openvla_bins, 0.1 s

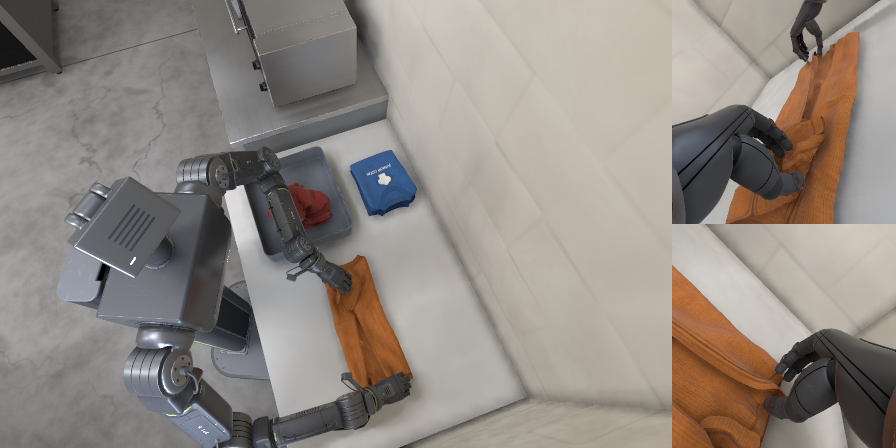R 169 455 1078, 29 29 91, 87 -47 -13, 27, tips 13 20 105, 18 59 105, 4 59 105, -11 59 102, -23 61 92. L 9 206 1187, 28 51 81, -80 -34 49, 27, tips 13 -19 104, 18 -59 105, 4 -59 105, -11 -59 102, -23 -61 92. Base. Camera 1208, -5 -40 -92

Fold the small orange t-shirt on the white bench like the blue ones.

125 128 125 128 128 128 86 128 128 128 128 128 128 128 128 128 128 128 128 128 128 128 126 126 124 128 128 128 85 128 128 128 128 128 128 128 128 128 128 128 128 128 128 128 128 128 128
